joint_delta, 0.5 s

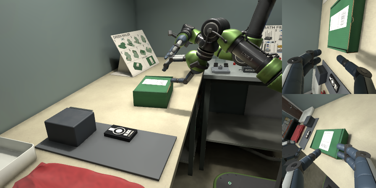R joints 22 6 108 91 -112 76, 513 -168 176, 40 68 -61, 44 -73 -53, 40, tips 0 -29 146, 12 28 147, -12 28 147. L joints -23 -17 140 -1 -101 17, 455 95 160, 86 -14 -49, -50 -3 -87, 39, tips 0 28 145, 12 -28 147, -12 -28 147. Torso joints 605. Base. Camera 294 880 393, 32 -87 -37, -94 -33 -4

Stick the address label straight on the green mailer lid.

R521499499510486469501t500500500i500500500m500500500 L501501499500500499500t500500500i500500500m500500500 B500500500
